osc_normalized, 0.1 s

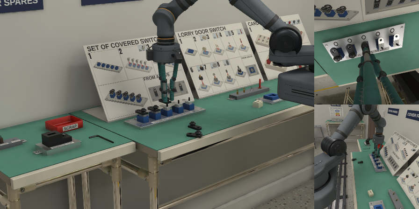R 492 365 80, -1 0 -100, 49 -87 0, 21. Base. Camera -892 1603 601, 73 -63 -28, -66 -75 -2

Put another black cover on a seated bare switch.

[-0.002, -0.001, -0.016, 0.000, 0.000, 0.000, 1.00, 0.000, 0.000, 0.000]
